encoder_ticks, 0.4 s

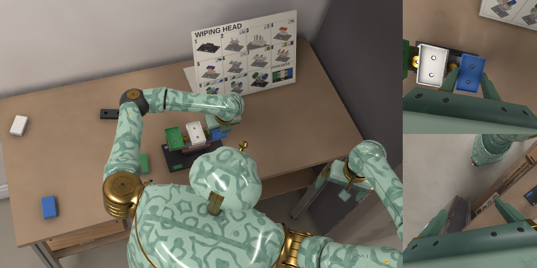R joints 20 134 7 131 164 -91 60, 300 -323 307, 0 0 -100, 0 100 0, 110. L joints 91 21 -85 101 115 -121 -25, 489 74 121, 18 11 -98, 58 -81 2, 49. Torso joints 321. Base. Camera -357 4 1506, 50 7 -86, 30 -95 9
2273,3576,2124,3542,3908,1009,2734,110,3087,2291,1080,3193,3352,674,1762,49,321,0,0,2048

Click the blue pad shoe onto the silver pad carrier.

2273,3576,2124,3542,3908,1009,2734,110,3090,2287,1076,3187,3359,670,1762,59,321,0,0,2048
